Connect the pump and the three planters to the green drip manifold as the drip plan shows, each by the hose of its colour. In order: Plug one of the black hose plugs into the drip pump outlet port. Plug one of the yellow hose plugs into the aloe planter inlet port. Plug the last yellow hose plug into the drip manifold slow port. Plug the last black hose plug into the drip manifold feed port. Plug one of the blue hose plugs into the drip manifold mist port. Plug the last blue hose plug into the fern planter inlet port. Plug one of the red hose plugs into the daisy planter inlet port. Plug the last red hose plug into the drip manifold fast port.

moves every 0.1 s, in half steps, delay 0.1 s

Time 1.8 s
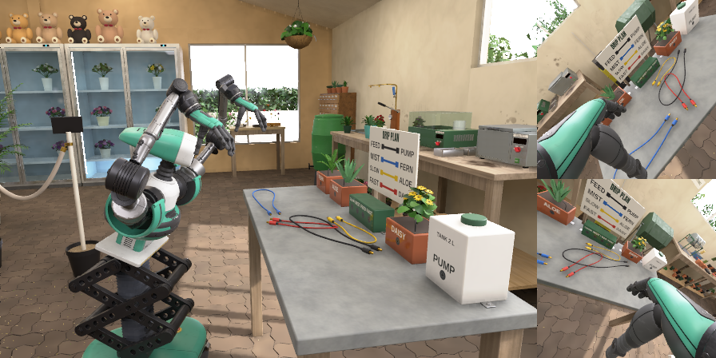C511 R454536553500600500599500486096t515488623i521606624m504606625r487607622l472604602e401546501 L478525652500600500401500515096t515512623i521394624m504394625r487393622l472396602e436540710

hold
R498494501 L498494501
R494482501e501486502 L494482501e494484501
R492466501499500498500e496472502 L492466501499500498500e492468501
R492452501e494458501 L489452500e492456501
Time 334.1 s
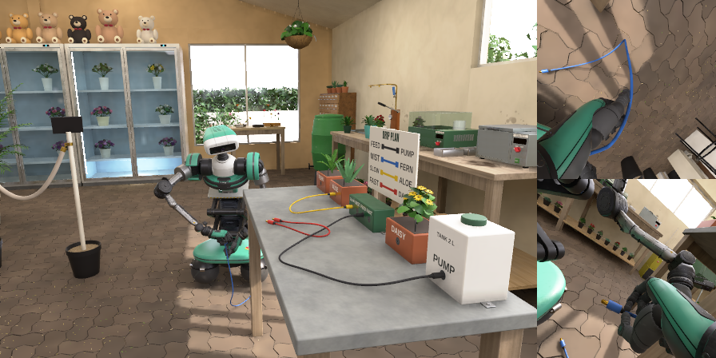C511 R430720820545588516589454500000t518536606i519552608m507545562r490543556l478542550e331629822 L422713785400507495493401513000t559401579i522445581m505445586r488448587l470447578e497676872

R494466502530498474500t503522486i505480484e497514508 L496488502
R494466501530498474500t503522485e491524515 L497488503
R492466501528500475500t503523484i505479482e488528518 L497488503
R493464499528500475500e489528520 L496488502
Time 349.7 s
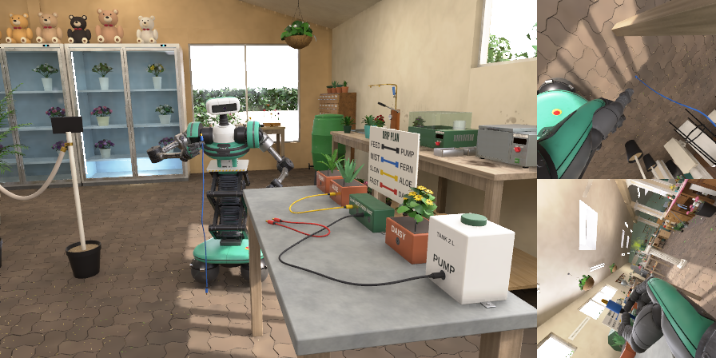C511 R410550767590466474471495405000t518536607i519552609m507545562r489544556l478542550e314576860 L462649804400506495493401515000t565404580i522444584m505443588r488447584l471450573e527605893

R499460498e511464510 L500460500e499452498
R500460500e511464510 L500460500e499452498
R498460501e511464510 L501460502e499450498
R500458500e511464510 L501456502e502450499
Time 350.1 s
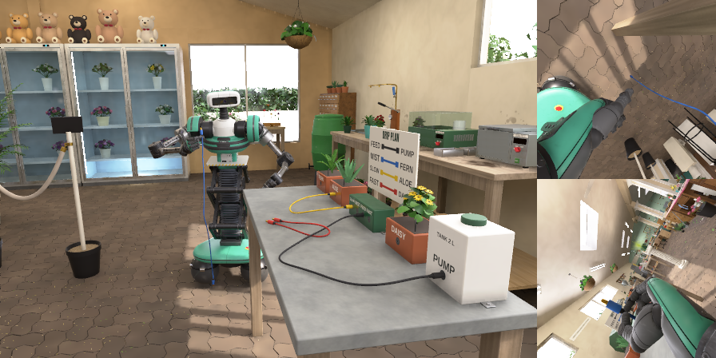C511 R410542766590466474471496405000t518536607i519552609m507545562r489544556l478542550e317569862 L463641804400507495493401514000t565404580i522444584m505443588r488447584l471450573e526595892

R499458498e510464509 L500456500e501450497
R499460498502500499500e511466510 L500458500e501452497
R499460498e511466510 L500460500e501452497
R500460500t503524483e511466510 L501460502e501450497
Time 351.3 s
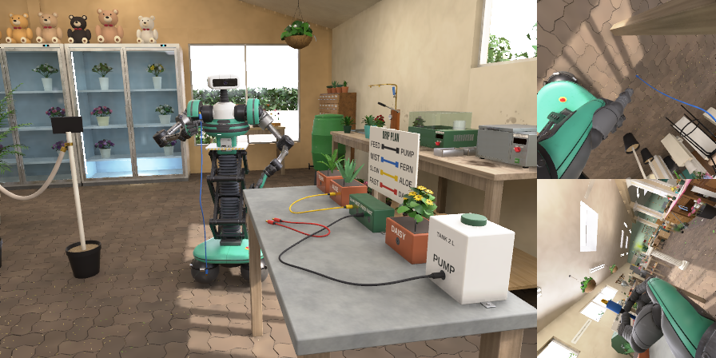C511 R410523766590466473470497405000t517536607i519552609m507545562r489544556l478542550e324554868 L463621804400507495493401514000t565404580i522444584m505443588r488447584l471450573e527569891

R500500500
hold
hold
hold
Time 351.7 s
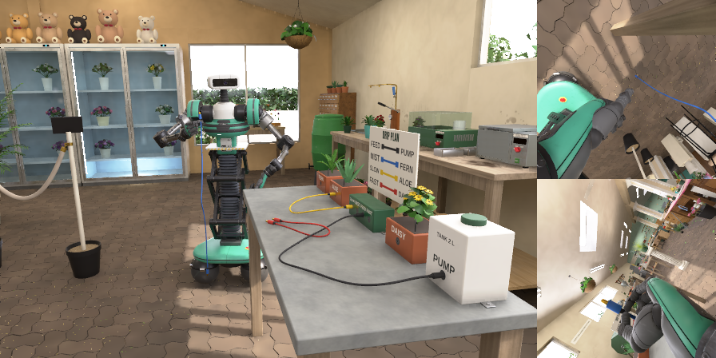C511 R410523766590466473470497405000t517536607i519552609m507545562r489544556l478542550e324555868 L463621804400507495493401514000t565404580i522444584m505443588r488447584l471450573e527570891

hold
hold
hold
hold
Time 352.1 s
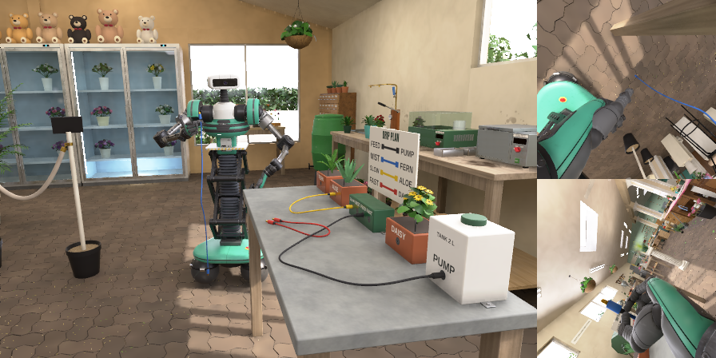C511 R410523766590466473470497405000t517536607i519552609m507545562r489544556l478542550e324555867 L463621804400507495493401514000t565404580i522444584m505443588r488447584l471450573e527570891

hold
hold
hold
hold
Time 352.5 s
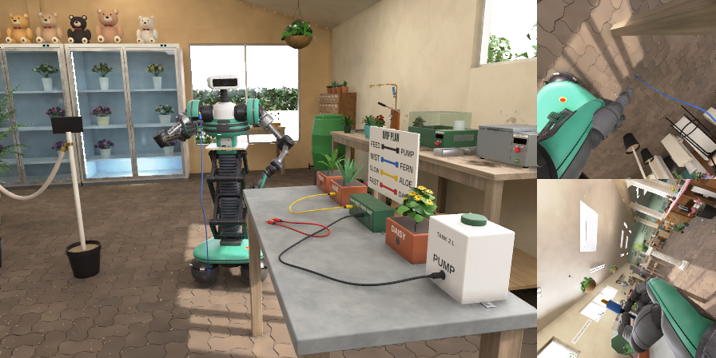C511 R410523766590466473470497405000t517536607i519552609m507545562r489544556l478542550e324555867 L463620804400507495493401514000t565404580i522444584m505443588r488447584l471450573e527570891

hold
hold
hold
hold
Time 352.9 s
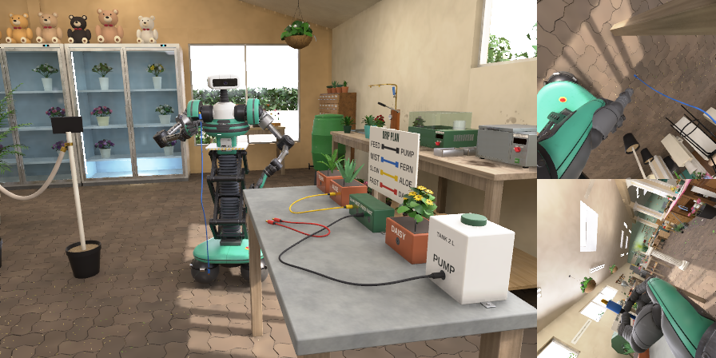C511 R410523766590466473470497405000t517536607i519552609m507545562r489544556l478542550e324555867 L463620804400507495493401514000t565404580i522444584m505443588r488447584l471450573e527570891

hold
hold
hold
hold
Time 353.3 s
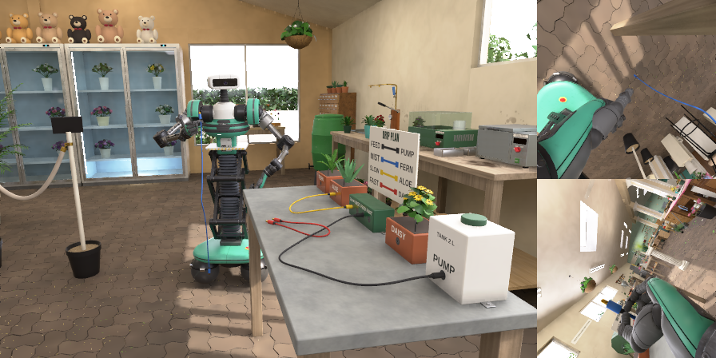C511 R410523766590466473470497405000t517536607i519552609m507545562r489544556l478542550e324555867 L463620804400507495493401514000t565404580i522444584m505443588r488447584l471450573e527570891

hold
hold
hold
hold
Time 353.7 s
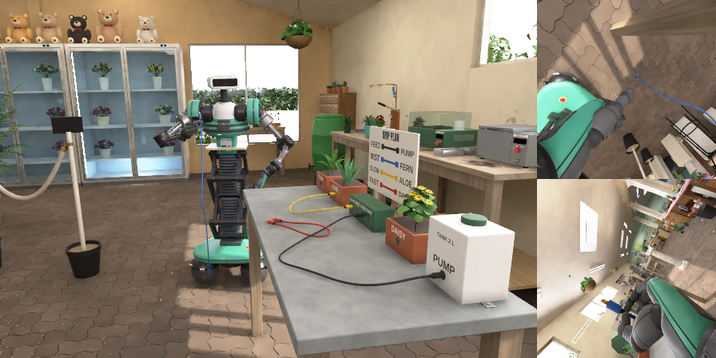C511 R410523766590466473470497405000t517536607i519552609m507545562r489544556l478542550e324555867 L463620804400507495493401514000t565404580i522444584m505443588r488447584l471450573e527570891

L498494496503498501500
L498488490503494503500
L498480481506488504500e507490491
L498472470509484507500e513482484
L497462462511480510500e513478479
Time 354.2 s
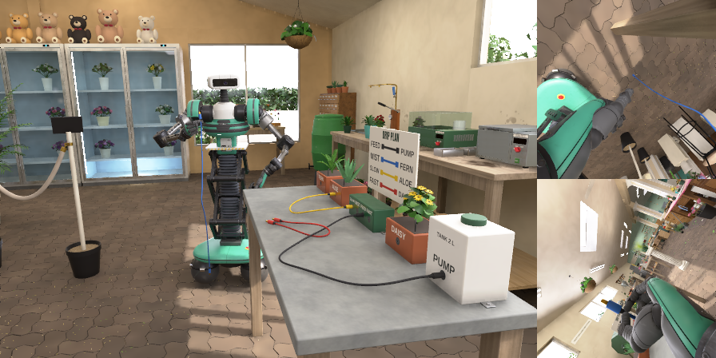C511 R410523766590466473470497405000t517536607i519552609m507545562r489544556l478542550e324555867 L462618801401505490494401510000t565404580i522444584m505443588r488447584l471450573e528568889

Re500498500 L494450455513474514500e515476478
L493436449516468517500e518470477
L493424442520464522500e521466473
L494414440525460528500e523460473
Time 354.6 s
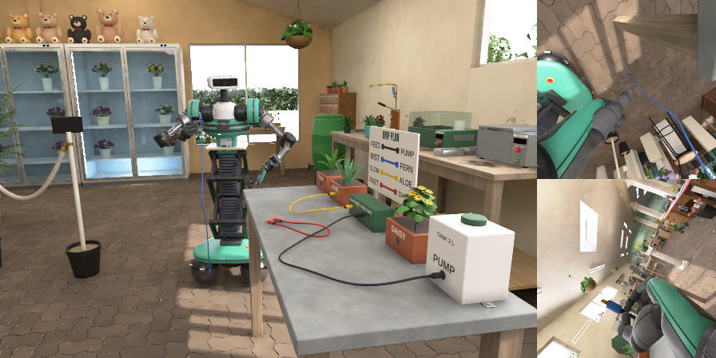C511 R410523766590466473470497405000t517536607i519552609m507545562r489544556l478542550e324554867 L461606790404496471504400499000t565404580i522444584m505443588r488447584l471450573e532562884

L498408440528458534500e524454475
L505404441534454538500e525448476
L515402444539450544500e526442480
L525404446545446550500e527440486
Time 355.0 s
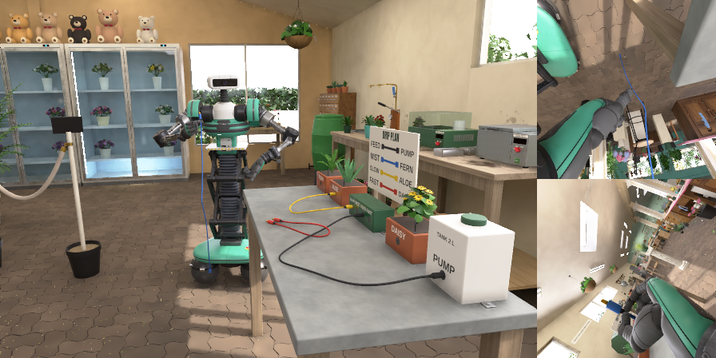C511 R410523766590466473470497405000t517536607i519552609m507545562r489544556l478542550e324554867 L461587777421485440532407482000t565404580i522444584m505443588r488447584l471450573e537551879

L537410449550444555500e527436491
L550416455554440560500e528434499
L564422462556438565500e527436508
L576430470558434573500e527438517
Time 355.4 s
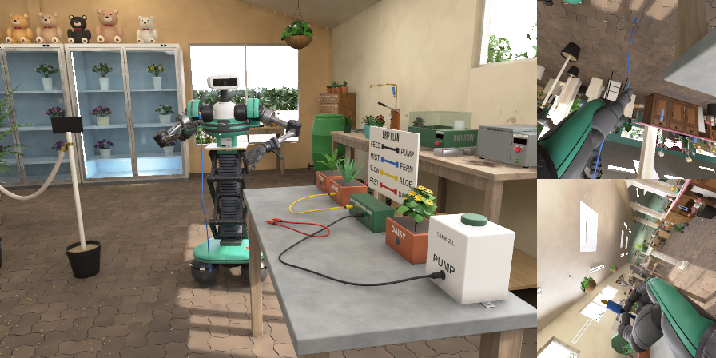C511 R410523766590466473470497405000t517536607i519552609m507545562r489544556l478542550e324554868 L471568765459489409574437474000t565404580i522444584m505443588r488447584l471450573e542538878

L589436479558430580500e525438524
L601432487552426585500e526440535
L598416495530426576500e522450541
L584410508510430554500
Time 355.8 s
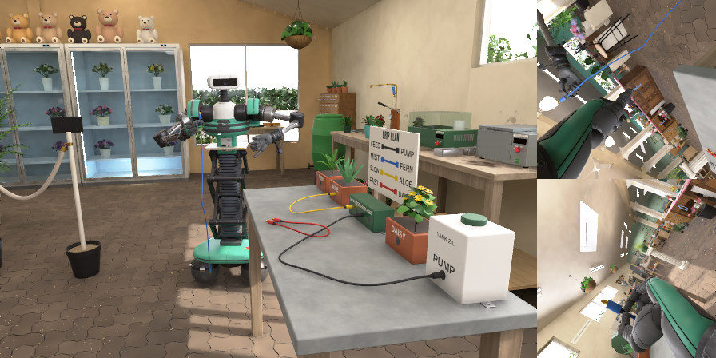C511 R410523766590466473470497405000t517536607i519552609m507545562r489544556l478542550e324555867 L492556760507518402600494506000t565404580i522444584m505443588r488447584l471450573e548526884

L573418523506434534500
L570440537512436534500
L578468549525432559500
L579496553530432585500
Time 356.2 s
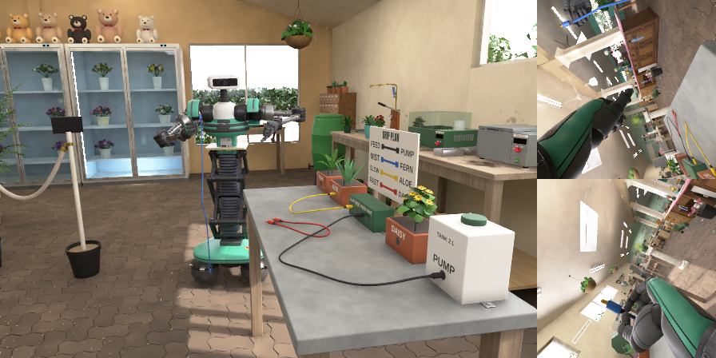C511 R410523766590466473470497405000t517536607i519552609m507545562r489544556l478542550e324555868 L510542766543535417583520552000t565404580i522444584m505443588r488447584l471450573e550519893

L571510550527432597500
L558514549522434597500
L548512551517436591500
L540512553514438583500e504490531
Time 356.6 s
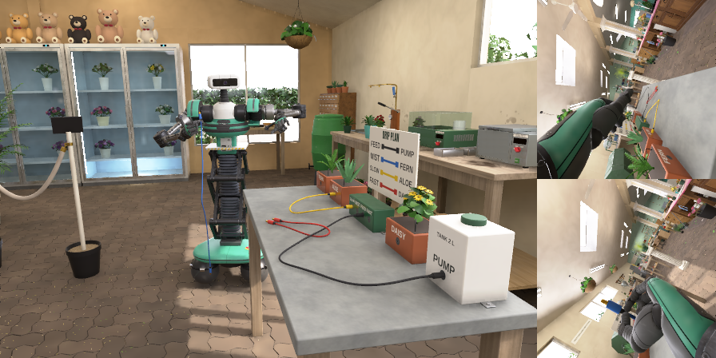C511 R410523766590466473470497405000t517536607i519552609m507545562r489544556l478542550e324555868 L525546780533581452516545588000t565404580i522444584m505443588r488447584l471450573e551515901

L531512552512440578500e501496528
L523510549511442571500
L520510546510446563500
L514508544510450554500
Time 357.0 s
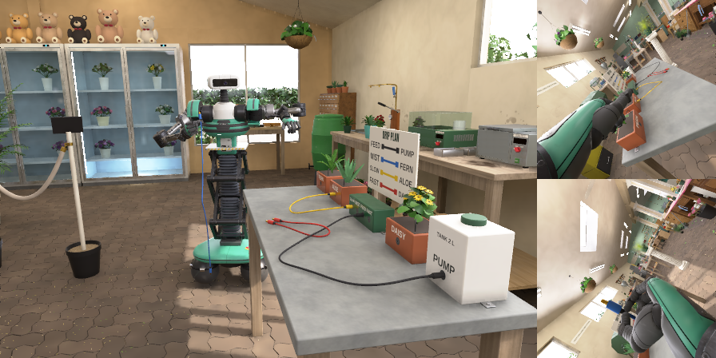C511 R410523766590466473470497405000t517536607i519552609m507545562r489544556l478542550e324554867 L529549789506594466463534587000t565404580i522444584m505443588r488447584l471450573e552513907

L510506539509454546500
L507504536508460540500
L504504531505468533500
L504504524505474526500e499506509
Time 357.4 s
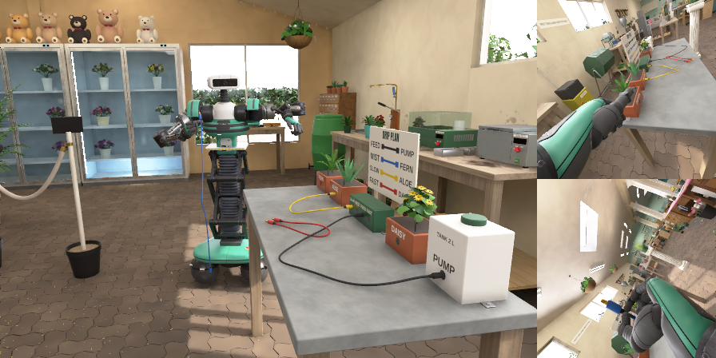C511 R410523766590466473470497405000t517536607i519552609m507545562r489544556l478542550e324554867 L530551798483594470429509569000t565404580i522444584m505443588r488447584l471450573e551512911

L503504518506480519500
L503500512503488512500
L501502506502494506500
L499500503
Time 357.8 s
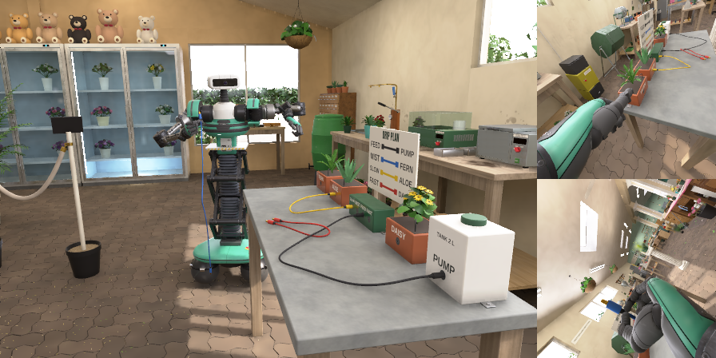C511 R410523766590466473470497405000t517536607i519552609m507545562r489544556l478542550e324554867 L531551801477593470421500562000t565404580i522444584m505443588r488447584l471450573e551513912

hold
hold
R500498500
R505492502498498501500e498490494
R512484503498496501500e493474488
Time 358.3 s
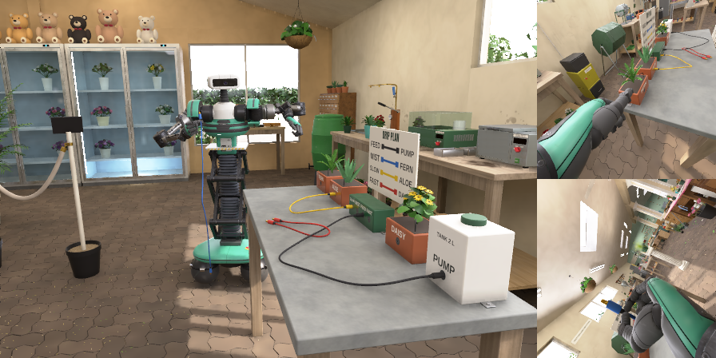C511 R410522766590466473471497404000t517536607i519552609m507545562r489544556l478542550e324554867 L531551801477593471421500562000t565404580i522444584m505443588r488447584l471450573e551513912

R518476506499494503500e486456482
R518472507500494504500e481440480
R511472504501496506500e477430482
R500474500502500506500e477426486
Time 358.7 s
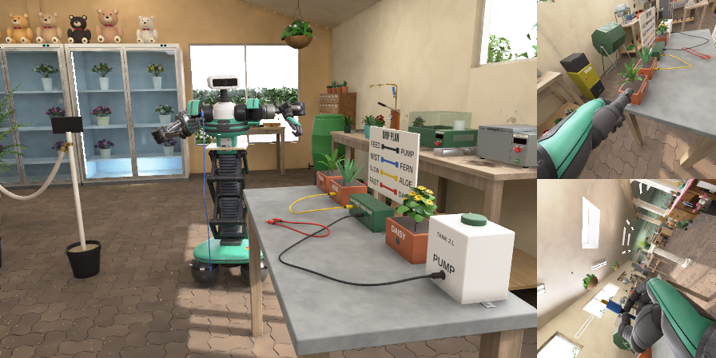C511 R413518767592468476474496404000t517536607i519552609m507545562r489544556l478542550e320543863 L531551801477593471421500562000t565404580i522444584m505443588r488447584l471450573e551513912

R490478498505502507500e477430492
R483482496504504505500e480440498
R483488496502504504500e485456500
R488494497
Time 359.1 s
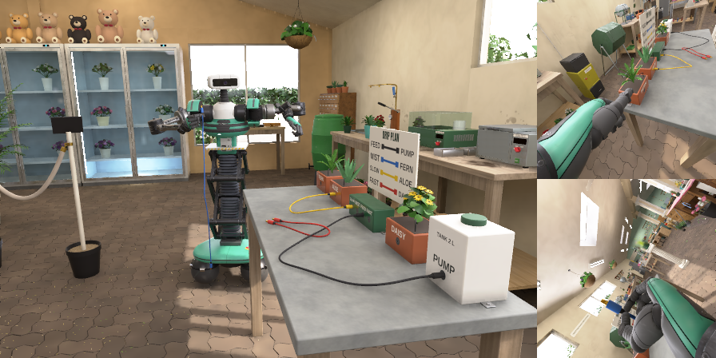C511 R410514766592472473472497404000t517536607i519552609m507545562r489544556l478542550e316531863 L531551801477593471421500562000t565404580i522444584m505443588r488447584l471450573e551513912

R495498498501502502500
hold
hold
hold
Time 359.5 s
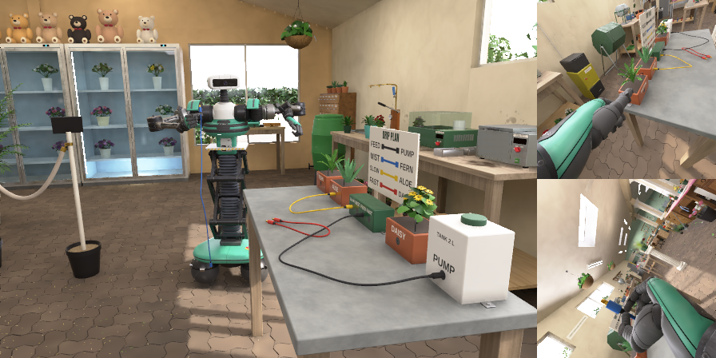C511 R410514765592473473471497404000t517536607i519552609m507545562r489544556l478542550e316529863 L531551801477593471421500562000t565404580i522444584m505443588r488447584l471450573e551513912

hold
hold
hold
hold
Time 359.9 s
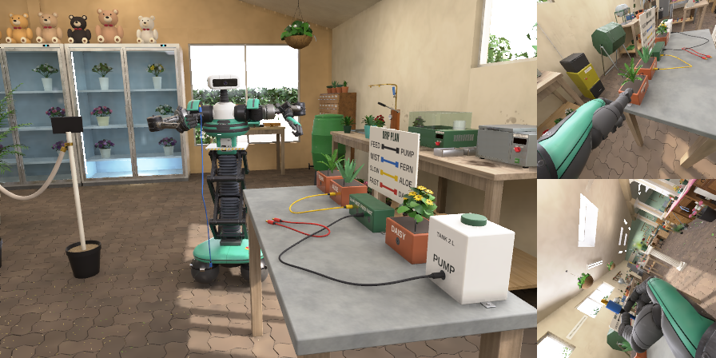C511 R410514765592473473471497404000t517536607i519552609m507545562r489544556l478542550e316529863 L531551801477593471421500562000t565404580i522444584m505443588r488447584l471450573e551513912

hold
hold
hold
hold
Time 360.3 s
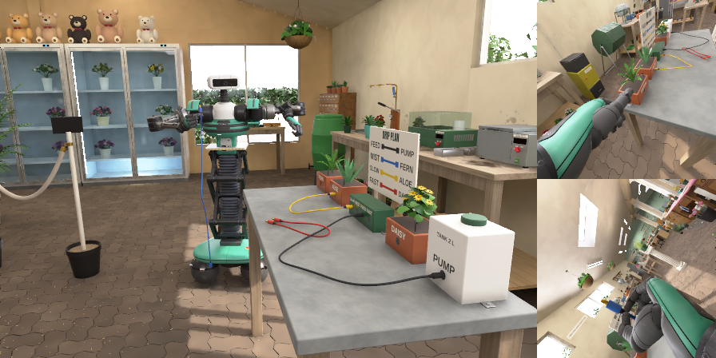C511 R410514765592473473471497404000t517536607i519552609m507545562r489544556l478542550e316529863 L531551801477593471421500562000t565404580i522444584m505443588r488447584l471450573e551513912

hold
hold
R502484504503490501500
R502472506505482502500
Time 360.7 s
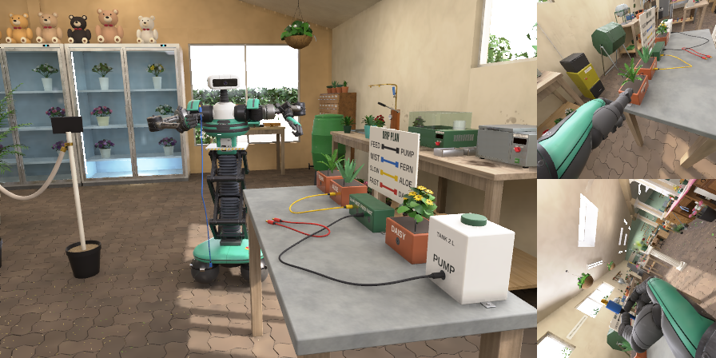C511 R410514766592473473471497404000t517536607i519552608m507545562r489544556l478542550e316529863 L531551801477593471421500562000t565404580i522444584m505443588r488447584l471450573e551513912

R502468506503482501500
R507472506500482500500e518558501
R504474505501484502500e539600501
R493476499503486501500
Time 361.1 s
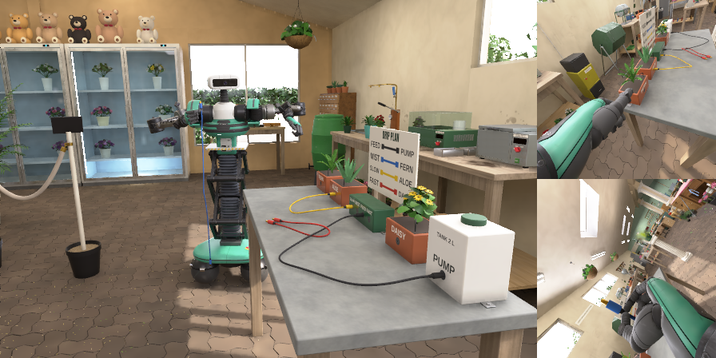C511 R412508767596474486485499401000t517536607i519552608m507545562r489544556l478542550e319540863 L531551801477593471421500562000t565404580i522444584m505443588r488447584l471450573e551513912

R492468501500482500500
R497446508499476498500
R504432514499478498500
R505424517497486499500
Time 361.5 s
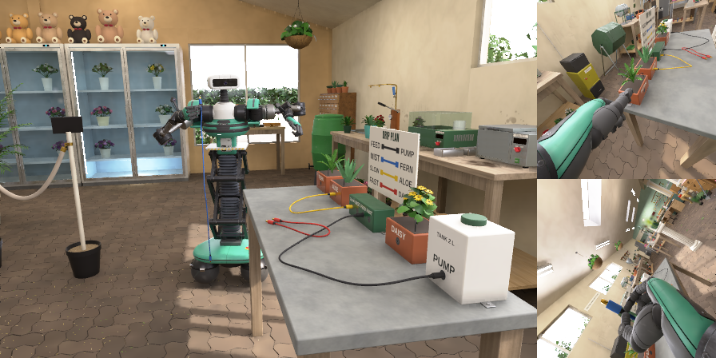C511 R411497769597474501501500400000t517536607i519552608m507545562r489544556l478542550e328548860 L531551801477593471421500562000t565404580i522444584m505443588r488447584l471450573e551513912

R507424517
R505422517500498500500
R506422519
R505420517
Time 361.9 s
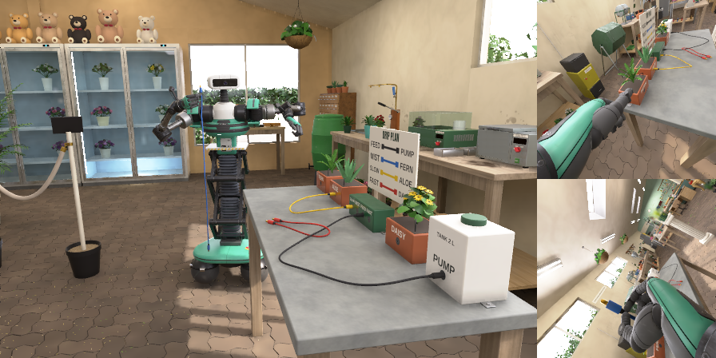C511 R412482773597474504504499400000t517536607i519552608m507545562r489544556l478542550e326539857 L531551801477593471421500562000t565404580i522444584m505443588r488447584l471450573e551513912

R505420517
R505422517
R506422519500502500500e491442495
R506420519e495440493
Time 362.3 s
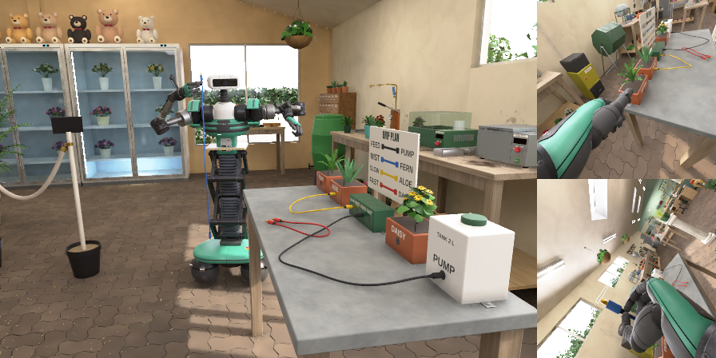C511 R414466776597475503503500400000t517536607i519552608m507545562r489544556l478542550e324528855 L531551801477593471421500562000t565404580i522444584m505443588r488447584l471450573e551513912

R505416522499502498500e498442494
R506420519500504500500
R507418521500504500500
R507416521500504500500
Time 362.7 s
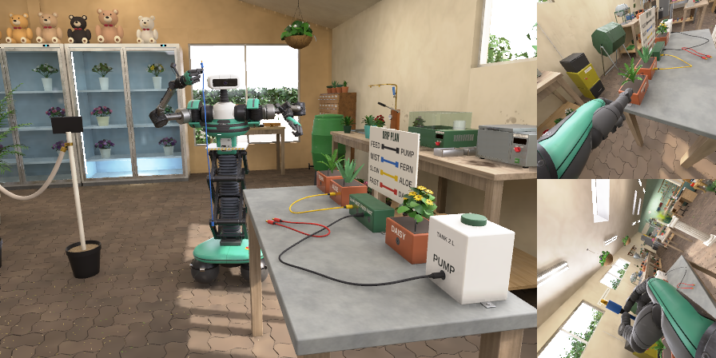C511 R415449780597474501501499400000t517536607i519552608m507545562r489544556l478542550e325516854 L531551801477593471421500562000t565404580i522444584m505443588r488447584l471450573e551513912

R507416521500506500500
R507414521500506500500
R506416524500508500500
R506414524499508498500e513436505
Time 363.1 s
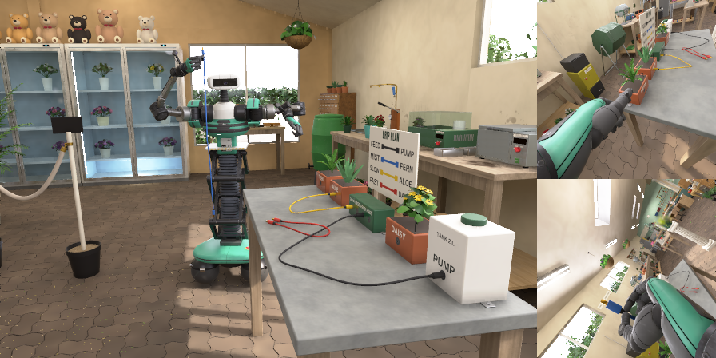C511 R416432784597475497496499400000t517536607i519552608m507545562r489544556l478542550e328505853 L531551801477593471421500562000t565404580i522444584m505443588r488447584l471450573e551513912

R506412524499510498500e518436506
R508410523500512500500e523436508
R508410525500512500500
R508410525500514500500
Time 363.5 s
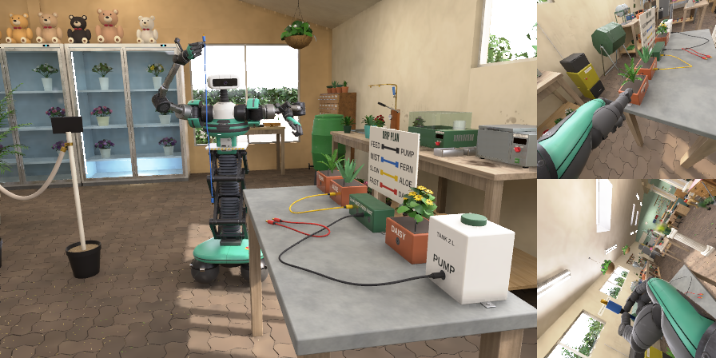C511 R418414788596474489489499401000t517536607i519552608m507545562r489544556l478542550e332492854 L531551801477593471421500562000t565404580i522444584m505443588r488447584l471450573e551513912

R506410524502516499500
R507408525502518499500
R507408527500518500500
R509406527500520500500e552426530
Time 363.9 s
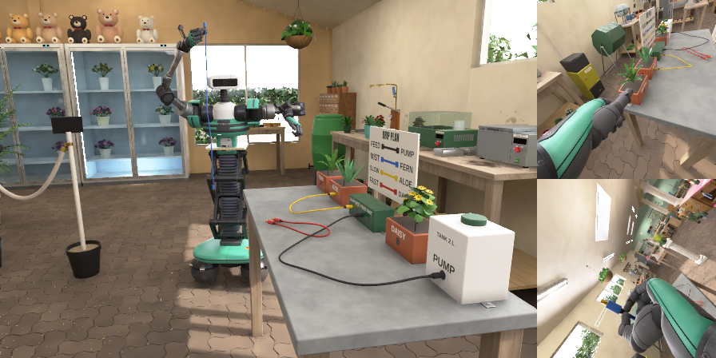C511 R419397792594475479478499402000t517536607i519552608m507545562r489544556l478542550e341478857 L531551801477593471421500562000t565404580i522444584m505443588r488447584l471450573e551513912

R508412523500520500500e553428536
R507428521499518498500
R504452514499514498500
R501478506
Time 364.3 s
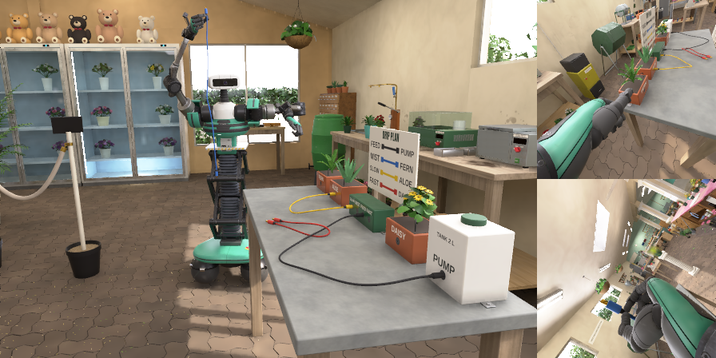C511 R420380796591474467465499406000t517536607i519552608m507545562r489544556l478542550e351466863 L531551801477593471421500562000t565404580i522444584m505443588r488447584l471450573e551513912

R497494499502502499500
hold
hold
hold
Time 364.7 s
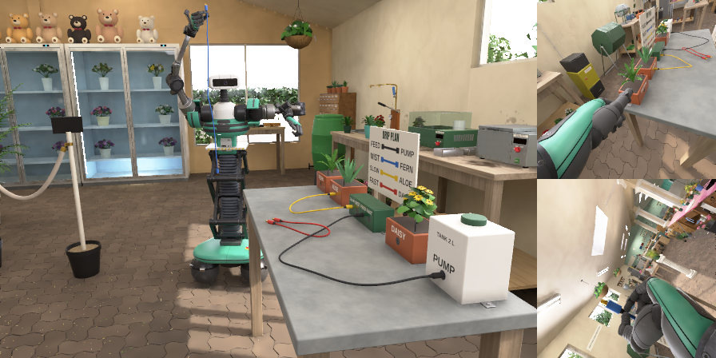C511 R420379796590474466464500407000t517536607i519552608m507545562r489544556l478542550e351465864 L530551801477593471421500562000t565404580i522444584m505443588r488447584l471450573e551513912

hold
hold
hold
hold
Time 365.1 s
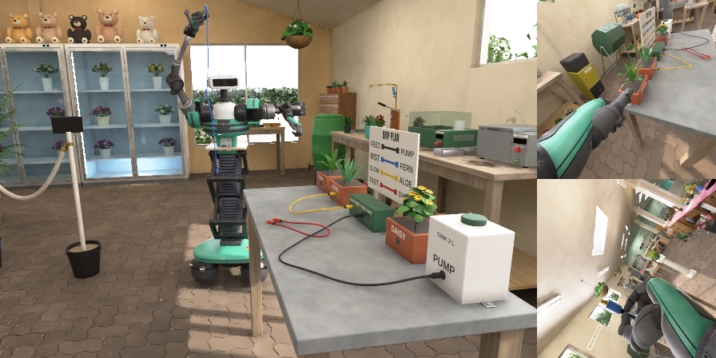C511 R420379796590474466464499407000t517536607i519552608m507545562r489544556l478542550e351465864 L531551801477593471421500562000t565404580i522444584m505443588r488447584l471450573e551513912

hold
hold
R501498502
hold
